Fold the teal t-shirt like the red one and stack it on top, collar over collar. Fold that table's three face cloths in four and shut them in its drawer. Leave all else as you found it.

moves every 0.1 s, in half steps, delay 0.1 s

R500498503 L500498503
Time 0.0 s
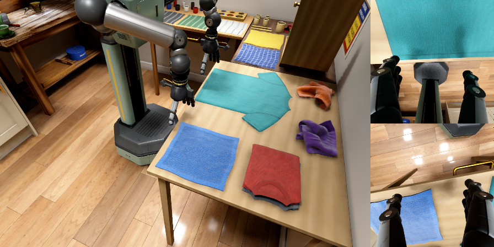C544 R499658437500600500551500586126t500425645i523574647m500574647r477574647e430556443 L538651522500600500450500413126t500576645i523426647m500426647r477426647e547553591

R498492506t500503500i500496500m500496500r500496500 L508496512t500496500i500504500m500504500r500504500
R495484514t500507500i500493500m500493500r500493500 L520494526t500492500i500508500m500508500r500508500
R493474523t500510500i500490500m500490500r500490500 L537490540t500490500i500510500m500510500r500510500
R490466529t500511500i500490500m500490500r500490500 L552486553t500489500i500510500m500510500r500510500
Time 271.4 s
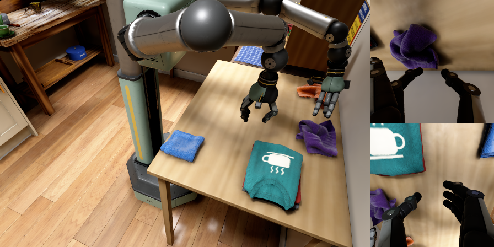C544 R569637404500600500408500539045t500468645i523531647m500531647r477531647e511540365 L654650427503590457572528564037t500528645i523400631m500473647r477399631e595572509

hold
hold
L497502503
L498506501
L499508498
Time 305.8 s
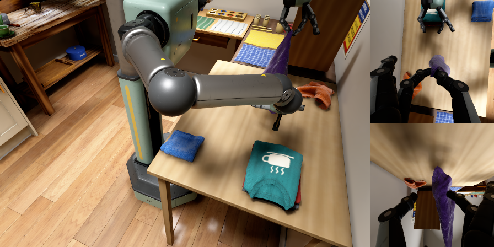C544 R595632414537564567410507543060t500460645i523603629m500538647r477603629e494567348 L605582463499591458410517539000t500508645i523422645m500493648r477414642e583532564

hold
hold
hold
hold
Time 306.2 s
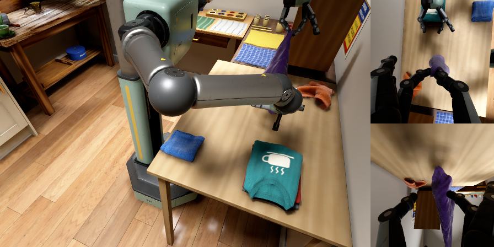C544 R595632414537564567410507543060t500460645i523603629m500538647r477603629e494567348 L605582463499591458410517539000t500508645i523422645m500493648r477414642e583532564

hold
L502494504502498495500
L504490505506496489500
L504486505509494485500
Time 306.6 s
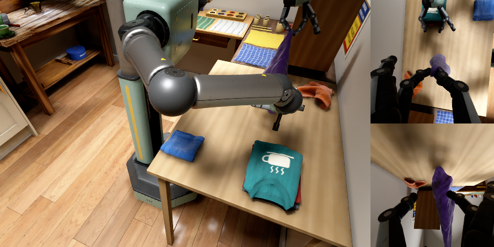C544 R595632414537564567410507543060t500460645i523603629m500538647r477603629e494567348 L605581463501591459410519539000t500508645i523422645m500493648r477414642e583531563

L506482504510494483500e479460483
L509482505509494481500e472452482
L509482505511494480500e476460480
L510486507511494480500e475464478
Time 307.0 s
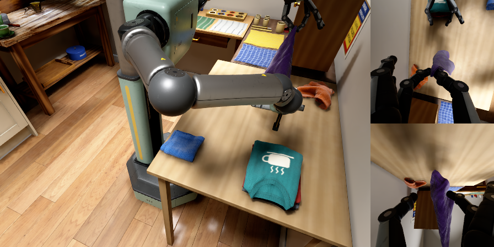C544 R595632414537564567410507543060t500460645i523603629m500538647r477603629e494567348 L607578464515593466411528537000t500508645i523422645m500493648r477414642e579524561

L511490506511494480500e473462479
L511492506511494480500e477468477
L511494506512494482500e484476474
L514498507513492485500e480472465
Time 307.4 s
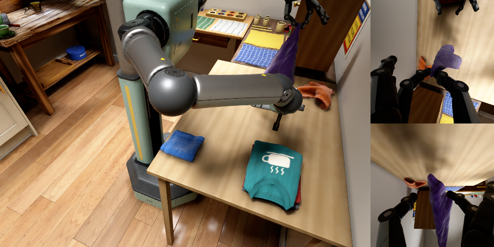C544 R595632414537564567410507543060t500460645i523603629m500538647r477603629e494567348 L611576465530592474414538535000t500508645i523422645m500493648r477414642e573516556

L517500510516492486500e472466458
L517500510518494487500e477470453
L517498510518494487500
L517498510518492487500
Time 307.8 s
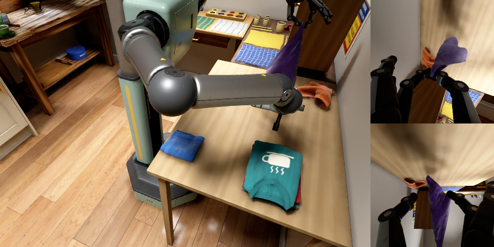C544 R595632414537564567410507543060t500460645i523603629m500538647r477603629e494567348 L615576467540591488416541536000t500508645i523422645m500493648r477414642e568509549

L515502509519492489500e478480446
L514506507519494489500e470476443
L510508507518494492500e478484444
L505512507515496494500
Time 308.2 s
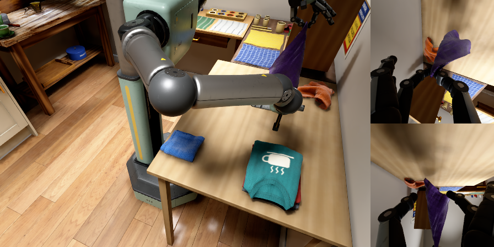C544 R595632414537564567410507543060t500460645i523603629m500538647r477603629e494567348 L619577469547588503418543538000t500508645i523422645m500493648r477414642e563505538

L502514504511498495500
L502510504505498498500
hold
L497498503500500500500
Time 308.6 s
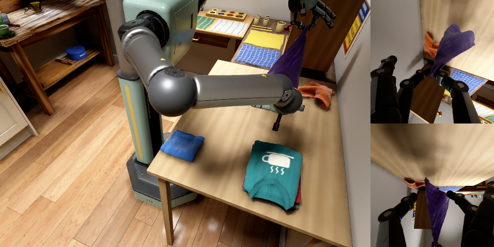C544 R595632414537564567410507543060t500460645i523603629m500538647r477603629e494567348 L620580469549586510418542539000t500508645i523422645m500493648r477414642e562504531

L497498503
hold
hold
hold
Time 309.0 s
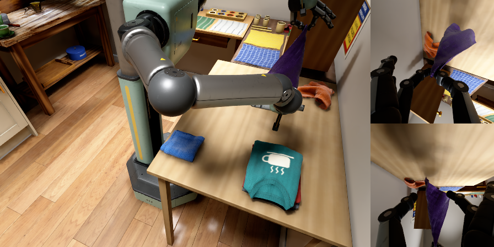C544 R595632414537564567410507543060t500460645i523603629m500538647r477603629e494567348 L620580469549586510418542539000t500508645i523422645m500493648r477414642e562504531

hold
hold
hold
hold
